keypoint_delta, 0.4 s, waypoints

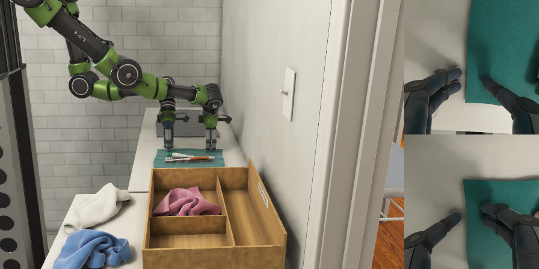R 38 583 1558, 1 100 0, 7 0 -100, 29, tips 0 -24 146, 12 23 146, -12 23 147. L -127 583 1553, 0 100 -1, 7 -1 -100, 29, tips 0 24 146, 12 -23 146, -12 -22 147. Base. Camera 602, 0 32 95, 100 -1 0

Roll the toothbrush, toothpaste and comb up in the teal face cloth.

R500503494500500486498500516t500509500i500493500m500493500 L501503494497500517500499485t500492500i500509500m500509499 B500500500
